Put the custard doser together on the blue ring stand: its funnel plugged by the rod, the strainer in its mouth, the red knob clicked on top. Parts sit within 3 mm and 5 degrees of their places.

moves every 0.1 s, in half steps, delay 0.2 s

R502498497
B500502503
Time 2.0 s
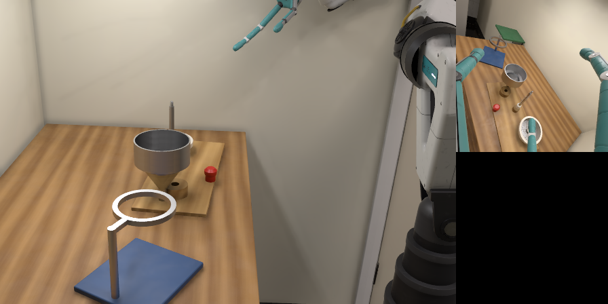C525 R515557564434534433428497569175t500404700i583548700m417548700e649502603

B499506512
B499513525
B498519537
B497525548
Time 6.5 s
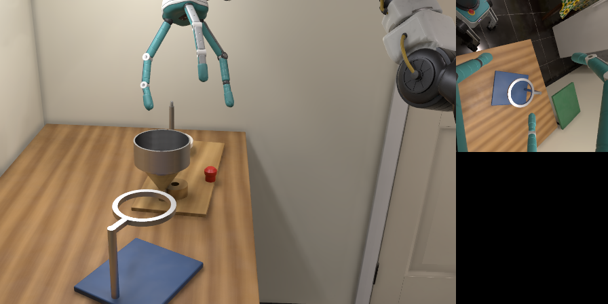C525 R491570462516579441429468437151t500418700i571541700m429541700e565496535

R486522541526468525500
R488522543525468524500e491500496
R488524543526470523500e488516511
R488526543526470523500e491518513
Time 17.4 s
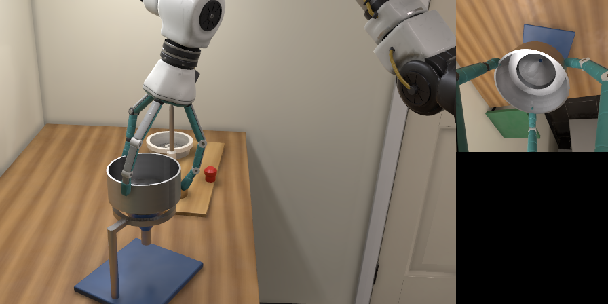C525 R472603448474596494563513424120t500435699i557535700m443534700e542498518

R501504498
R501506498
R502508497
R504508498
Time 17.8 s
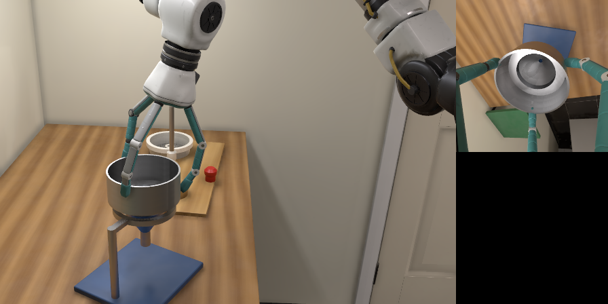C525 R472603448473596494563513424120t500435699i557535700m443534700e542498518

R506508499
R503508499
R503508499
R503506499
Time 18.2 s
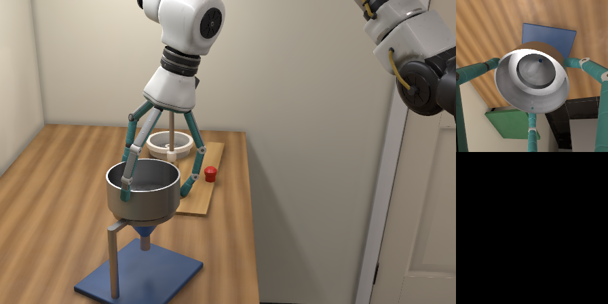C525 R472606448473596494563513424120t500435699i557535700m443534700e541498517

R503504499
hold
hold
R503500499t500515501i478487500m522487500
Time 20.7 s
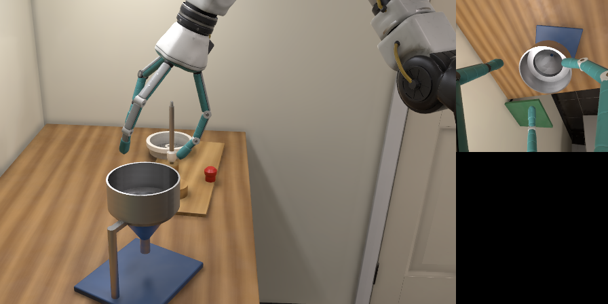C525 R472587454460592496554520418109t500440699i554531699m447531699e552495524

R508492619505532518500t500512500i490494500m511494500
R504496622504530512500t500512500i490494500m510494500
R507498621504530508500t500510500i490494500m510494500
R505500623503528502500t500505500i496498500m504497500
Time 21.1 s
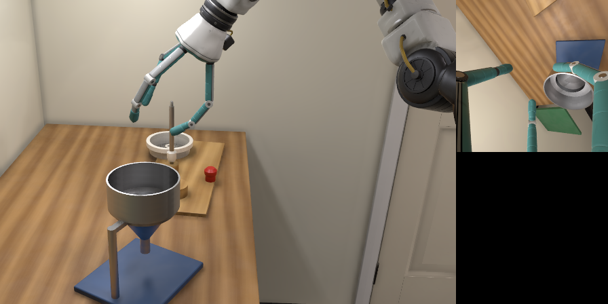C525 R472584474447585506534527410076t500457699i540523699m461523699e564498535

R505502623503528499500t500503500i496498500m504497500
R503506623499528497500t500503499i496498499m504498499e537538542
R503508623499526497500t500509498i488493498m511494498e533544544
R503510623499526494500t500501500i499499500m501500500e530540538
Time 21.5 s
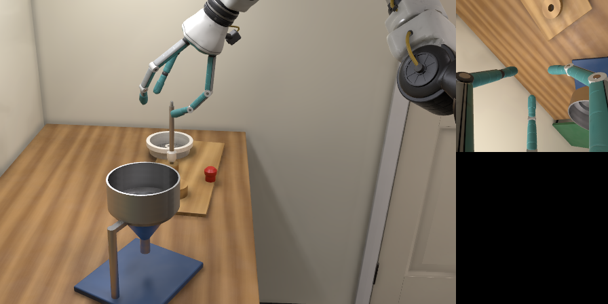C525 R473584497448584515518529406059t500465699i532519699m469518699e575500541

R503512623499524494500t500496501i502501501e529526525
R504514622499524494500e529518518
R504516622498522496500
R503520619497520498500
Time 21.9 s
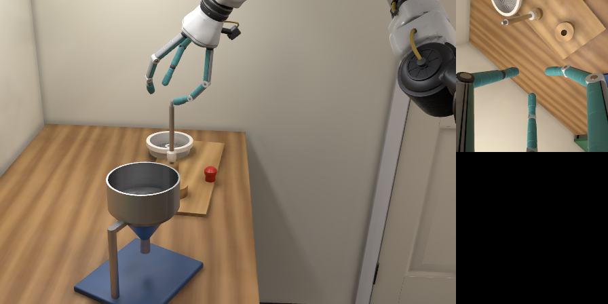C525 R473587519453586521505527404054t500466699i529517699m472517699e582506548

R503520609497516498500
R503518592497514498500
R504514568499510497500
R503510548
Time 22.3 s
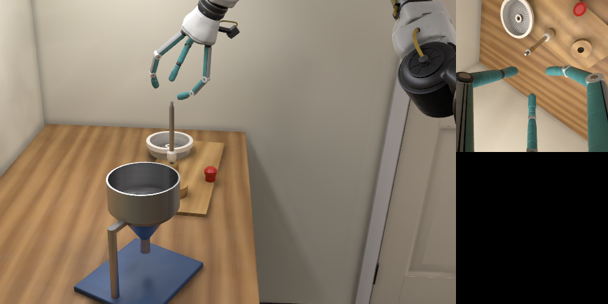C525 R473591540457587524495524403055t500465699i529517699m471517699e587509551

hold
R502500511500502500500
hold
hold
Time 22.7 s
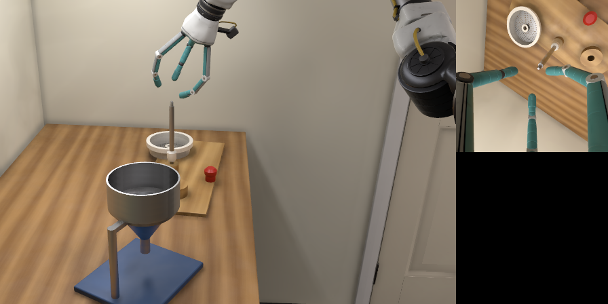C525 R473593548459588526492524403055t500465699i529517699m471517699e588511552

hold
R506510499t500502500i498499500m502499500
R507526500t500508500i493496500m506496500
R507546500t500511500i490494500m510494500
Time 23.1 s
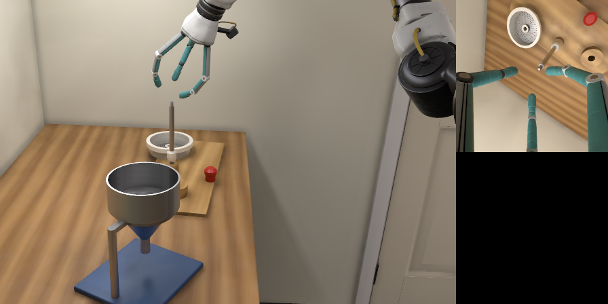C525 R473593548460588526491524403055t500465699i529517699m471517699e588511552

R504556501t500502500i499499500m500499500
R504558501t500504499i494496498m506497499
R504552498t500502500i498499500m502499500
R504538498t500504501i497498501m503498501
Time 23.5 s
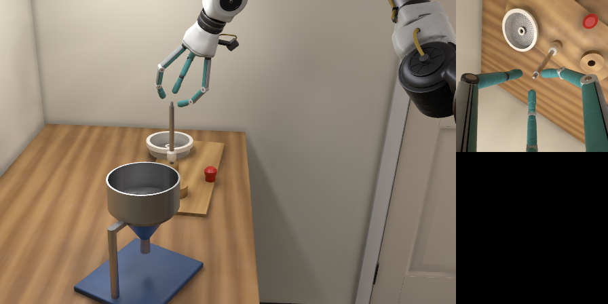C525 R474601549460588526491524403040t500473699i523513699m477513699e587512553

R504524498t500503501i499500501m502499501
R503512499t500504499i495497499m505497499
Rt500501500i499500500m501500500
hold
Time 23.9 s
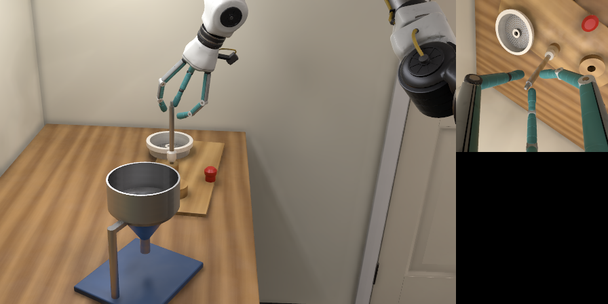C525 R474608548460588526491524403030t500479700i519511700m482511700e585514553

Rt500501501i499499501m501499501
Rt500505500i496498500m504497500
Rt500506500i495497500m505497500
Rt500506500i495497500m505497500
Rt500505500i496497500m505498500
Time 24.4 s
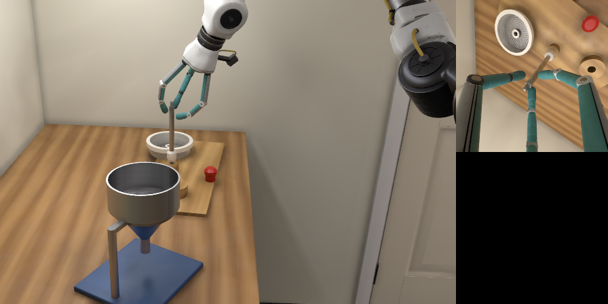C525 R474609548460588526491524403023t500482700i515509700m484509700e585514553

Rt500506500i495497500m505497500
Rt500506500i495497500m505497500
Rt500502499i498499499m503498499
Rt500506497i493496497m508495496
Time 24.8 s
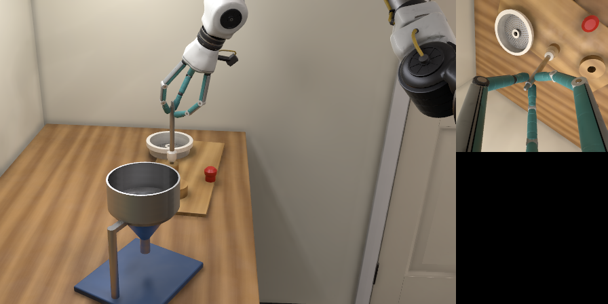C525 R474609548460588526491524403011t500488700i510506700m489506700e585514553

Rt500508497i491495496m511493495
Rm510494496
hold
Rm509494496
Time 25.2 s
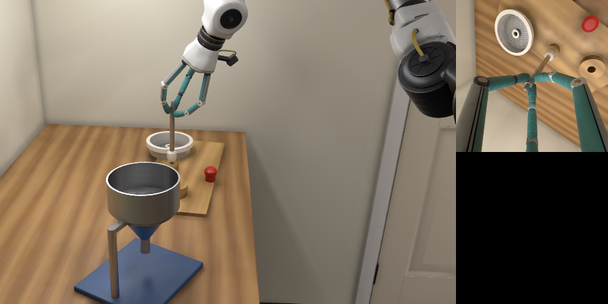C525 R474609548460588526491524403009t500489700i509505699m490506700e585514553

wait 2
R503476499
R503452499
R503418499
R504398491499496502500e521490498
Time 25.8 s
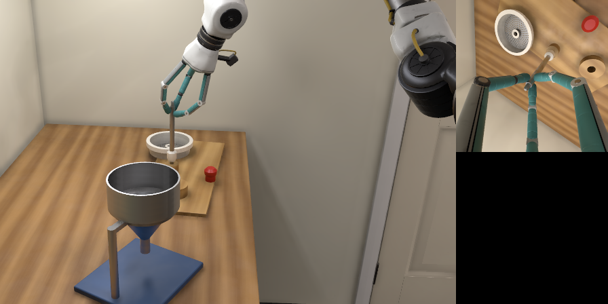C525 R474608548460588526491524403009t500490700i509505699m491506700e585514553

R503392463500488500500e518492498
R504400430501478498500
R504412403499474497500
R502422387499472497500
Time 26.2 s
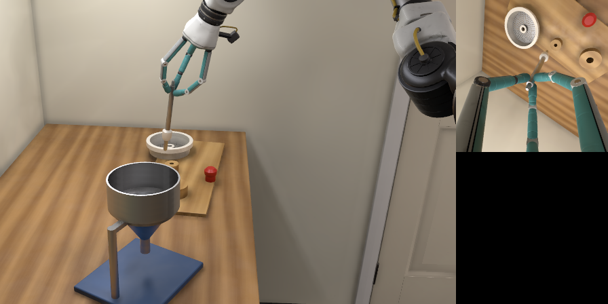C525 R474593547459588524493524403008t500490700i509505699m491507700e589511552

R501430382499472497500t500507497m508492496
R502434380499472497500
R501438379499474497500
R502440377499474497500
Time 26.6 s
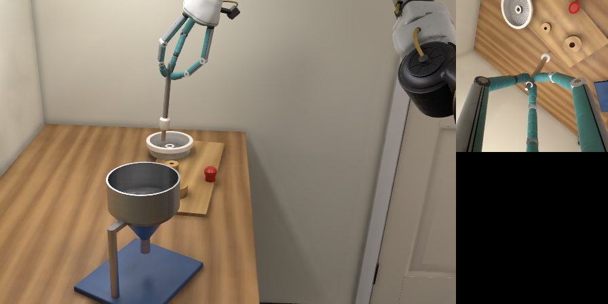C525 R474579528457588518509524403008t500490700i509505699m491506700e588508550

R502442377499474497500
R503444376498474499500
R501446375497474498500
R502448373497474498500
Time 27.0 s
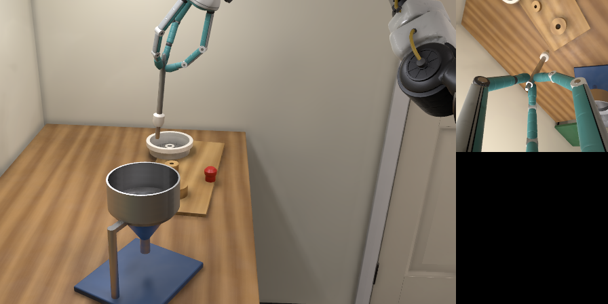C525 R473569507456589511525524406008t500490699i508505699m491506700e581503546

R500452374498472496500
R501454372499470497500
R501460372498470499500
R502470370498470499500
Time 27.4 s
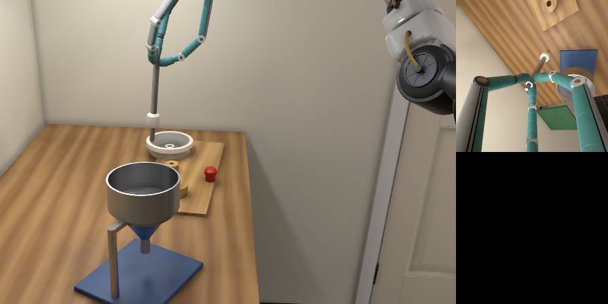C525 R473560484457590504540523411008t500490699i508505699m491506700e573498539

R502492373497472498500
R502520380497476498500e434500462
R501560406e432522480
R501592438e438530491
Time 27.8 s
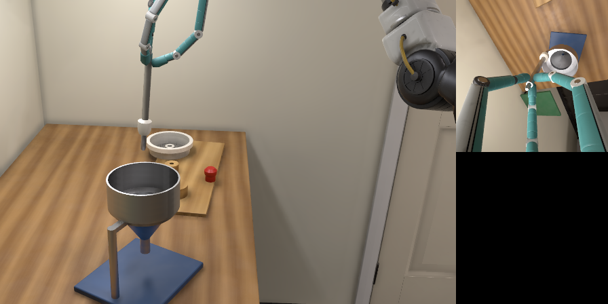C525 R473555461459591496555522420008t500490699i508505699m491506700e564492529

R503602468e456530501
R505592486e469526506
R505570496
R504552501
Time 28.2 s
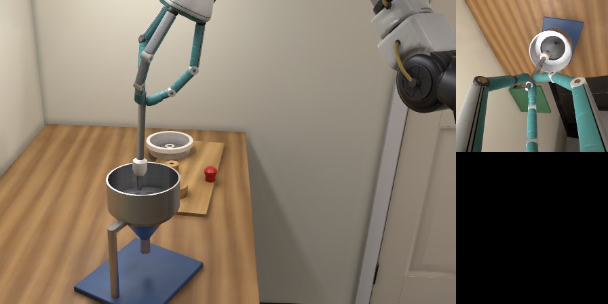C525 R473569447460591493560521423008t500490699i508505699m491506700e554495525

R503528499
hold
hold
hold
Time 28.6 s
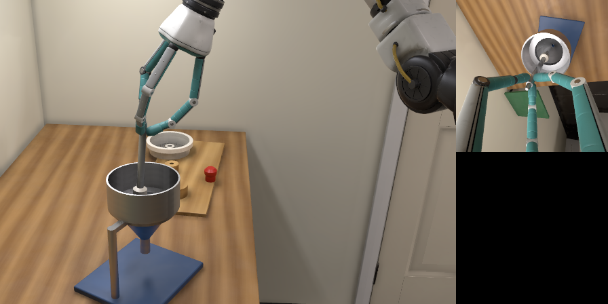C525 R473580447459591493560521423008t500490699i508505699m491506699e551497525

R503508499501500498500
R502518501502500494500
R499532502501500491500
R498542503500500490500
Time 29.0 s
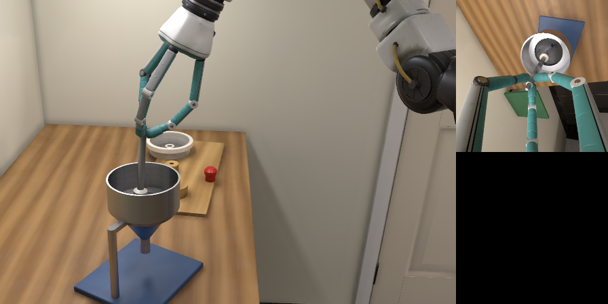C525 R473581447460591493560521423008t500490699i508505699m491506700e551497525

R499548502500500493500
R502550501
R503546499
R503538499t500507498m508492496
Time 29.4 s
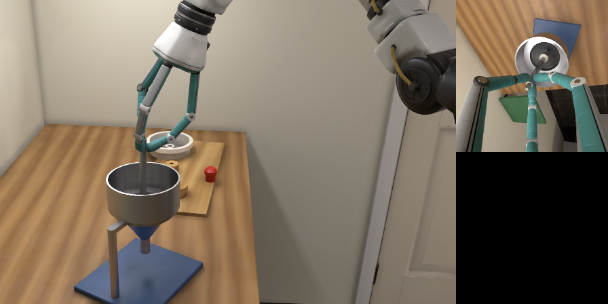C525 R472588448465593493561517423008t500490699i508505699m491506699e547499525

R503528499
R503518499
hold
hold
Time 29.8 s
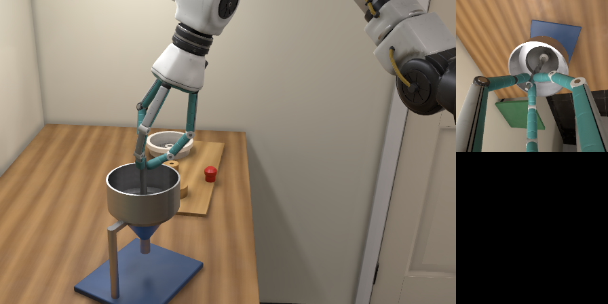C525 R472596448465594493562517423008t500489699i508505699m491506699e545501524

hold
R503498499t500505498i495497498m506494497
Rt500502499i498499499m502498499
Rt500499500i501500500m499500500
Rt500499500i501501500m499501500
Rt500498500i502501500m499501500
Rt500498500i502501500m498501500
Rt500495500i505503500m496502500
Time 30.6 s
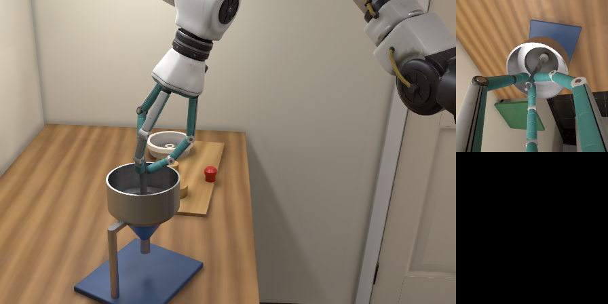C525 R472597448465594493562517423012t500487700i510505699m489507700e544501524

Ri505503500
hold
hold
hold
hold
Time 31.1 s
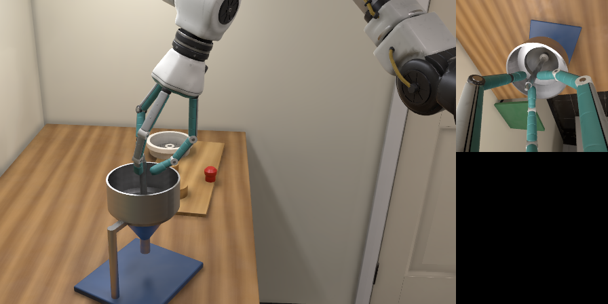C525 R472597448465594493562517423023t500482700i515509699m485509700e544501524

R503482499t500495500i505503500m495503500
R503466499t500489500i510506500m490506500
R504442498t500485500i513508500m487508500
R503430502499502502500t500484500i514508500m486508500
R504432522498510506500t500484500i514508500m485508500
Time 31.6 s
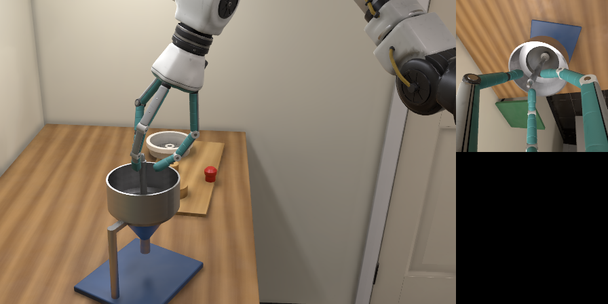C525 R472594448465594493562517423040t500473700i523513699m477513700e545501524

R504448547498520513500t500484500i515509500m485508500
R506476569499526516500t500484500i515509500m485509500
R505502581500528517500t500484500i515509500m485509500
R503522587503526514500t500484500i514508500m486509500
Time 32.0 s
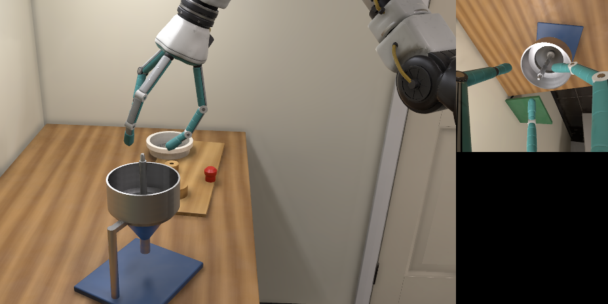C525 R472584453460592495555519419085t500451700i542524700m458524700e551498527

R502530589505526513500t500484500i514508500m486508500e536512537
R500532588505524513500t500484500i514508500m486508500e532512532
R502534586505524511500i510506500e529508525
R502536586505522511500m495503499
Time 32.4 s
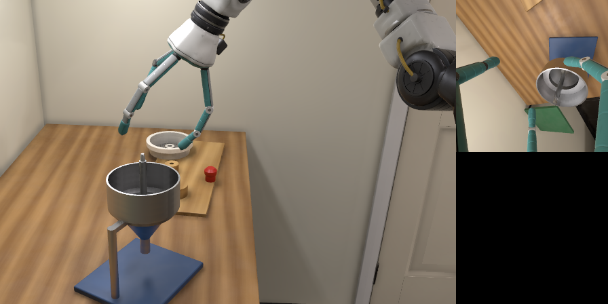C525 R472587469452588502540524411129t500428700i561535700m439536700e559499534

R502538586504522508500
R502538586504520508500
R502538586504520505500
R500538585505518503500
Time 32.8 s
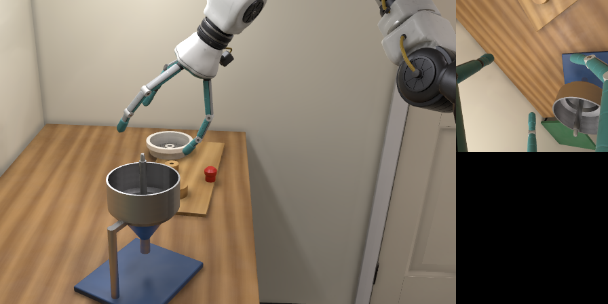C525 R471594485448585511526528408146t500421700i569540700m431540699e565500537

R500538585503518502500
R500540585502518501500
R500538585500518500500
R499538587499516497500
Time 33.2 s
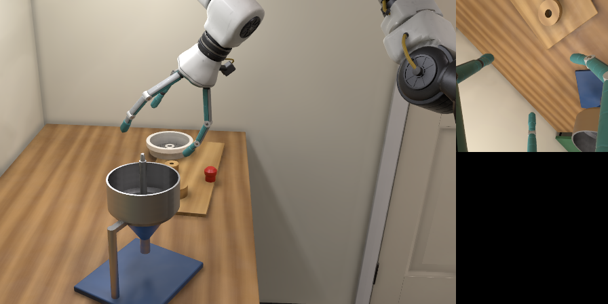C525 R470601500448583518515530406146t500421700i569540700m431540699e568501540

R497538585498516496500
R499540587497516493500
R499538587496516492500
R498536588496514492500
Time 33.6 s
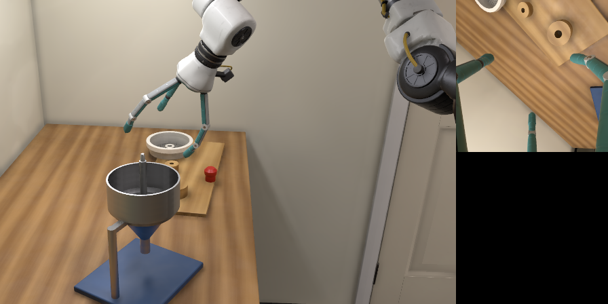C525 R470609516451584522506529404146t500421700i569540700m431540699e571504543

R496536587494514491500
R496536587492514487500
R496536587490514486500
R496536590489514485500
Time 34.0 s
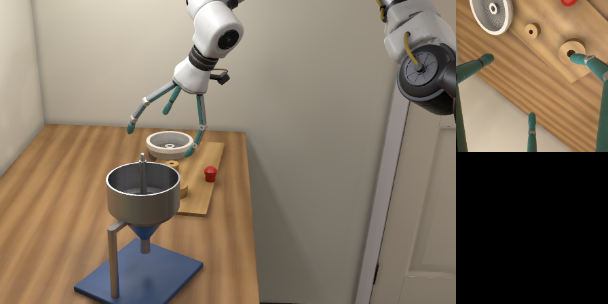C525 R469616531458588523499525403146t500421700i569540700m431540699e572507546

R496534590489512485500
R496534590487512484500
R495534591486512481500
R495534591485512480500
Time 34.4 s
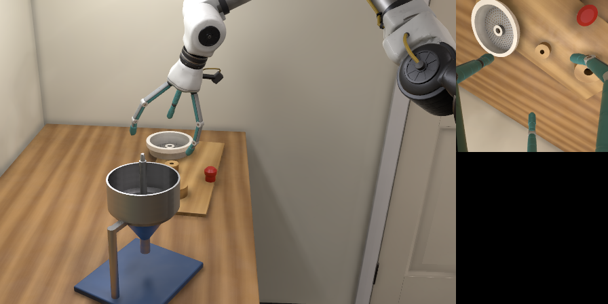C525 R469623547469593520493519402146t500421700i569540700m431540699e571514550

R494532593484512477500
R494530593484512477500
R493528592484512477500
R495524581483510479500
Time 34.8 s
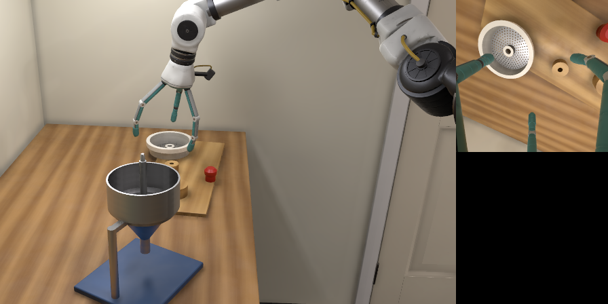C525 R468630563483598512488510401146t500421700i569540700m431540699e566524553

R497518571485508483500
R500512553489506485500
R500508539492504490500
hold
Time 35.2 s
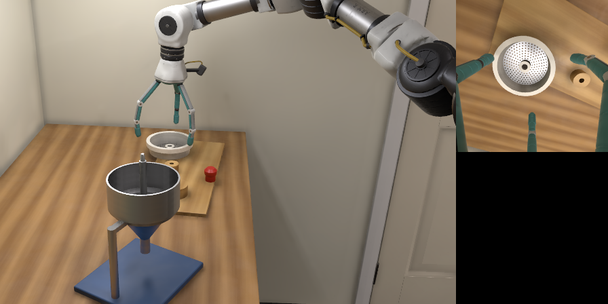C525 R468635577496600503483502401146t500421700i569540700m431540699e557536554

R503498507499500497500
R504496501
hold
hold
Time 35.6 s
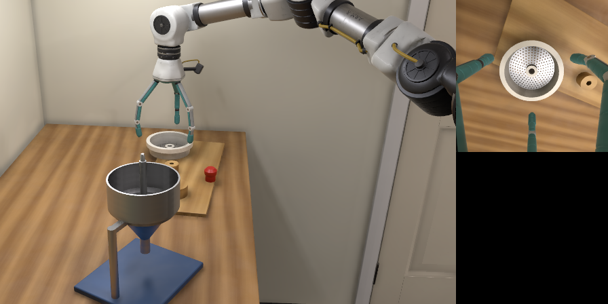C525 R468636580500600500482500402146t500421700i569540700m431540699e553541553

R506506499
R508516498
R508526498
R507530500
R506524499
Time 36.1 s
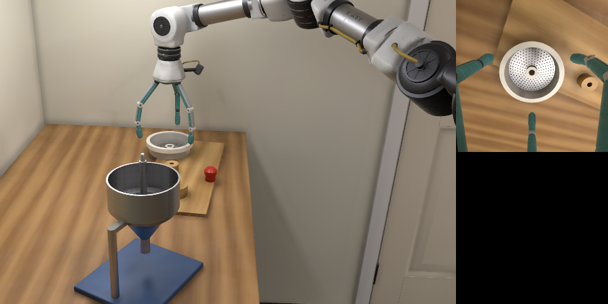C525 R468637580500600500482500402146t500421700i569540700m431540699e552541553

R506518499
hold
hold
hold
